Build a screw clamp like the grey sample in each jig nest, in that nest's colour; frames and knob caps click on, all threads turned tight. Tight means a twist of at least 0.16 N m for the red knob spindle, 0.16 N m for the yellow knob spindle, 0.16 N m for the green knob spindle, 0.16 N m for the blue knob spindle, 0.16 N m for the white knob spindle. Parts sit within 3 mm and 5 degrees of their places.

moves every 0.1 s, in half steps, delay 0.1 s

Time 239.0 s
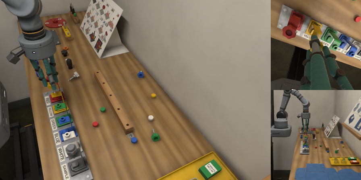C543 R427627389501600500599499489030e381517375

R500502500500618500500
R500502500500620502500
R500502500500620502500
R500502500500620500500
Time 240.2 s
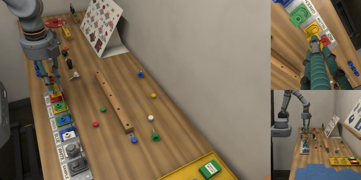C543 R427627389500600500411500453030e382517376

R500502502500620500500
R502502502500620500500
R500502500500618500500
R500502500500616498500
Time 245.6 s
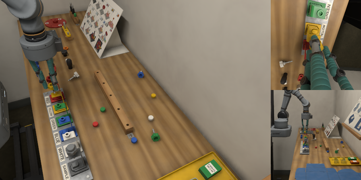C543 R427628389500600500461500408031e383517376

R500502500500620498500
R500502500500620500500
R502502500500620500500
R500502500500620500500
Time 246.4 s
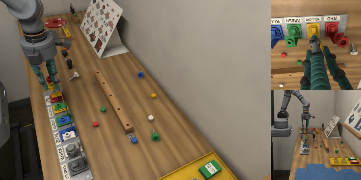C543 R427629389500600500413500549031e383517376

R502502500500598500510
R500500500500562500509
R500500500500526500500
hold
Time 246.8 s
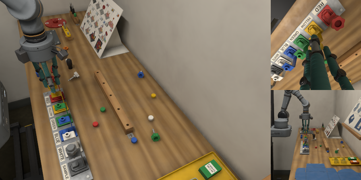C543 R427629389500600500463500593037e383517376

hold
hold
hold
hold
R500500500500458500500
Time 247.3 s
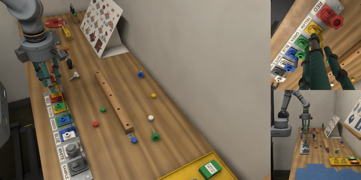C543 R427629389500600500466500594040e383517376

R500500500500414500500
R500500500500390500500
R500500500500384500500
R500500500500382500500
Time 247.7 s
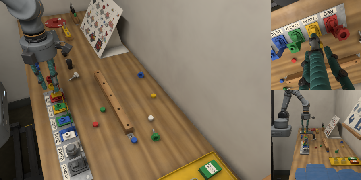C543 R427629389500600500417500556040e383517376

R500500500500380500500e495506497
R500500500500380500500
R498500500500380500500
R502500500500380498500
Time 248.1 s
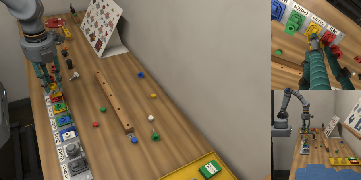C543 R427629389500600500404500471040e383518376

R502500500500380500500
R500500500500380500500
R500500500500380500500
R500500500500380500500
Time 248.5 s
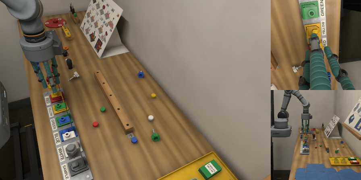C543 R427629389500600500474500403040e383517376

R500500500500380500500
R500500500500380500500
R500500500498380500500
R500500500498380500500e497506496
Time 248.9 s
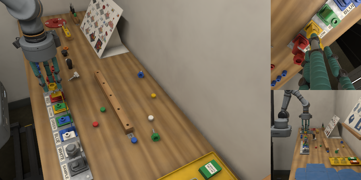C543 R427629389500600500550500413040e383517376

R500500500500380500500
R498500498500380500500
R500500500500382500500
R502502502498388500500
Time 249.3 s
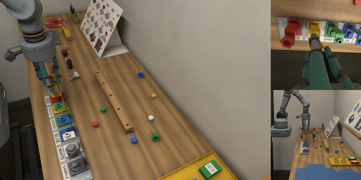C543 R427629389500600500599500485040e383518375

R500500500498402500487
R500500500500438500500
R500500500
hold
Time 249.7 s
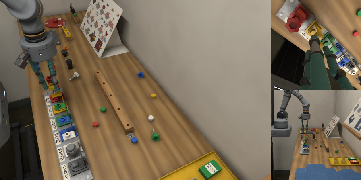C543 R427629389500600500591500542031e383518376

hold
hold
R500500500500506500495
R500500500500542500500
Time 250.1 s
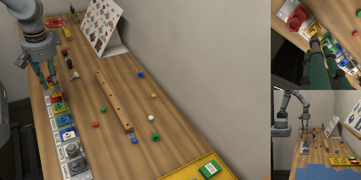C543 R427629389500600500591500541031e383518376

R500500500500582500500
R500500500500604500500
R500502500500614500500
R500502500500620500500
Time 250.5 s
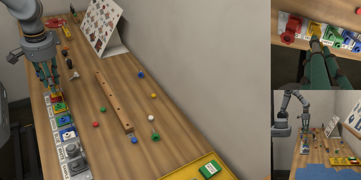C543 R427629389500600500598500482031e383518376

R500500500500620500500
R500500500500620500500
R500502500502620500500
R500502500502620500500
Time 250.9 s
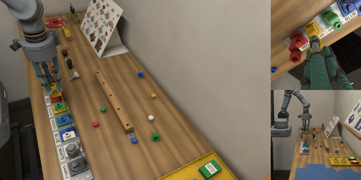C543 R427629389500600499547499412031e383517376

R500500500500620500500
R500500500500620500500e497504496
R500500500502620500500
R500502500502618498500
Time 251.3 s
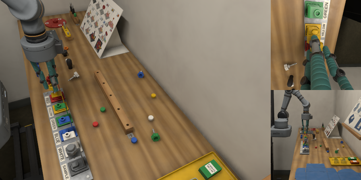C543 R427630389500600499460499408031e384518376

R500502500500618500500
R502500502500620500500
R500500500500620500500
R500500500500620498500
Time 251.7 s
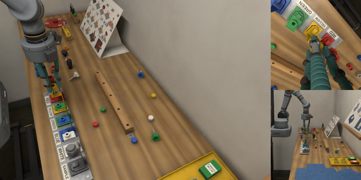C543 R427630389500600500401500483031e384517376

R500500500500620498500
R500500500500618500500
R502500500500618500500
R500500500500612500500
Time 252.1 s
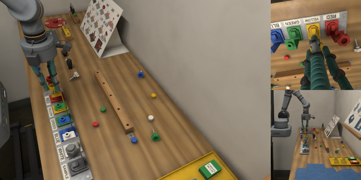C543 R427630389500600500418500557031e384517376

R500500500500600498510
R500500500500564498509
R500500500500526500500
hold
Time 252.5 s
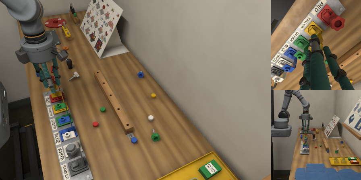C543 R427630389500600500465500594039e384517377

hold
hold
hold
R500500500500458500500
R500500500500414500500e495506497
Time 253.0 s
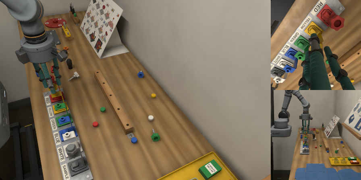C543 R427630389500600500462500593040e384517377

R500500500500392500500
R498500498500384500500
R500500500500380500500
R502500500500380500500
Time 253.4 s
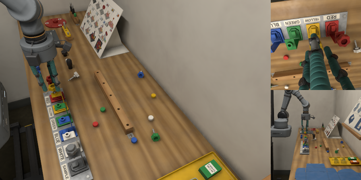C543 R427630389500600500407500536040e384518376

R500500500500380500500
R500500500500380500500
R500500500500380500500
R500500500500380500500
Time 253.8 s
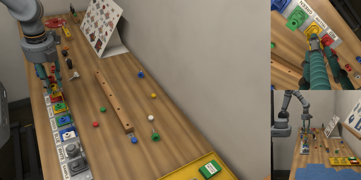C543 R427630389500600500414500449040e384518376

R500500500500380500500
R500500500500380500500e497506496
R500500500500380500500
R498500498500380500500
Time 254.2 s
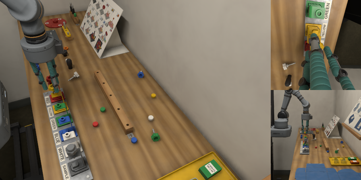C543 R427630389500600500497500400040e383518376

R502500500500380500500
R502500502500380500500
R500500500498380500500
R498500500498380500500
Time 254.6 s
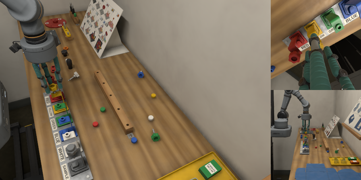C543 R427630389500600500569500427040e383518376

R500500500500380500500
R502500500500382500500
R500500500500388500500e497504496
R500500500500400500487
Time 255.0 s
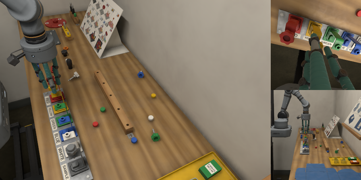C543 R427630389500600500600500507040e384518376

R498500498500440500500
R500500500498478500500
hold
hold
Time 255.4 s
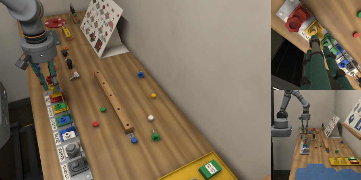C543 R427630390500600500590500543031e383518376

R500500500500500500494
R500500500500508500500
R500500500500542500500
R500502500500582500500
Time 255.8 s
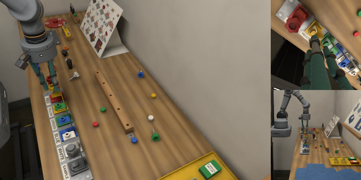C543 R427630389500600500593500537031e383518376

R500502500500606500500
R500502500500616500500
R500502500500618500500
R500502500500618500500
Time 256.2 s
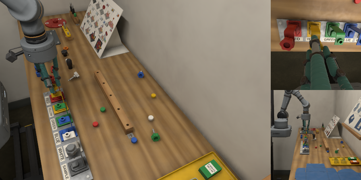C543 R427630389500600500592500460031e384518376

R500502500500620500500
R500502500500620500500
R500502500500620500500
R500502500500620500500
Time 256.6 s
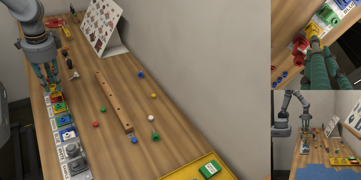C543 R427630389500600500528500404030e384518377

R500502500500620500500
R500502500500618500500
R500502500500620498500
R500502500500620498500
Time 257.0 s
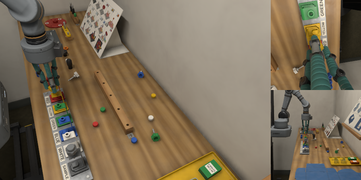C543 R427631389500600500433500425030e384517377

R500502500500620500500e497506496
R502502500500620500500
R500502500500618498500
R500502500500620500500
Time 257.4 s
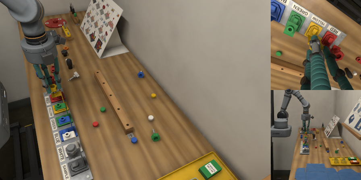C543 R427631389500600500400500493030e384518376

R502502500500620500500
R500502500500618500500
R500502500500612500500
R500502500500600500510
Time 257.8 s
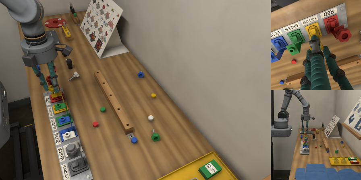C543 R427631389500600500431500573030e385518376

R500500500500564500509
R500500500500526500500
hold
hold
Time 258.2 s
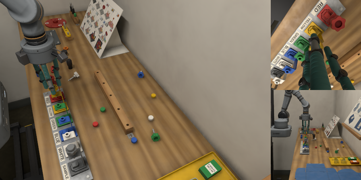C543 R427631389500600500465500594040e385518377

hold
hold
R500500500500458500500
R500500500500414500500
R500500500500390500500
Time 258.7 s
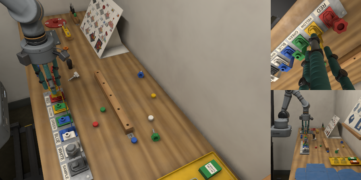C543 R427631389500600500438500578040e385518377

R500500500500384500500
R500500500500382500500
R500500500500378500500e497506496
R500500500500378500500
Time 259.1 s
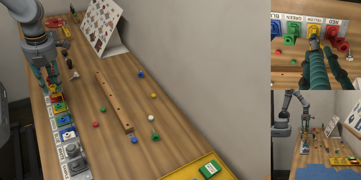C543 R427631390500600500400500502040e385518376

R498500498500380500500
R502500500500380498500
R502500502500380500500
R500500500500380500500
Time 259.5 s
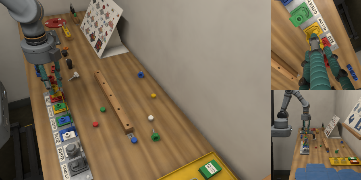C543 R427631389500600500428500430040e384518376

R500500500500380500500
R500500500500380500500
R500500500500380500500
R500500500500380500500
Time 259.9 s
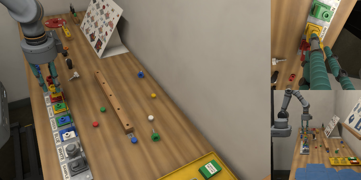C543 R427631389500600500510500400040e384518376

R500500500498382500500e498506498
R500500500498380500500
R498500500500380500500
R502500500500380500500
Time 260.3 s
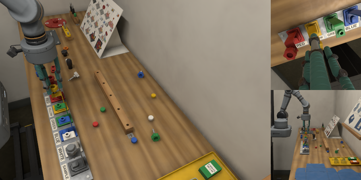C543 R427631389500600500584500445040e384518376

R502500500500382500500
R500500500500388500500
R498500500500400500487
R500500500498438500500
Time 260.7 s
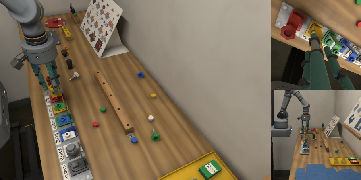C543 R427631389500600500596500527040e384518376

hold
R500500500500498500500
hold
hold
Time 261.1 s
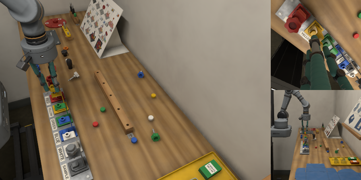C543 R427631389500600500590500544031e384518376

R500500500500508500494
R500502500500542500500
R500502500500580500500
R500502500500606500500
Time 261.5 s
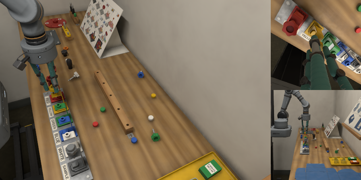C543 R427631389500600500599500514031e384518376

R500502500500616500500
R500502500502620500500
R500502500502618500500
R500502500500618500500e497504496
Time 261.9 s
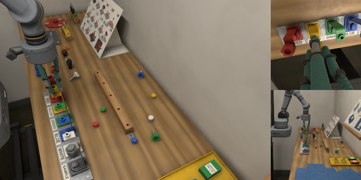C543 R427631389500600500581500442031e385518377

R500502500500620500500
R500502500502620498500
R500502500502620500500
R502502500500620500500
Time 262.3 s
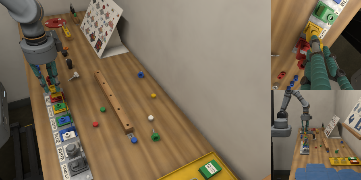C543 R427632389500600500506500400031e384518376

R502502500500620500500
R500502500500620498500
R500502500500620498500
R500502500500620498500
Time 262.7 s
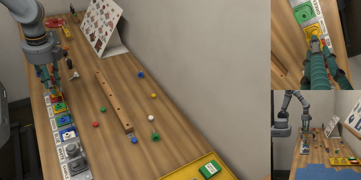C543 R427632389500600500419500441031e385518377

R502502500500620500500
R502502500500618500500
R500502500500618498500
R500502500500620498500
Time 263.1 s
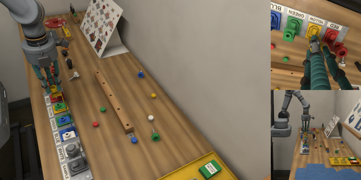C543 R427632389500600500401500515031e386518377

R500502500500618500500
R502502500500612500500
R500502500498600500510e498506498
R500500500498564500509
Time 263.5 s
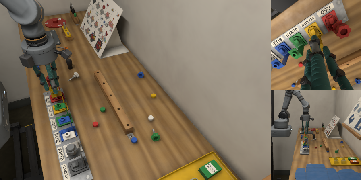C543 R427632389500600500453500588032e385518377

R500500500500526500500
R502500500
hold
hold
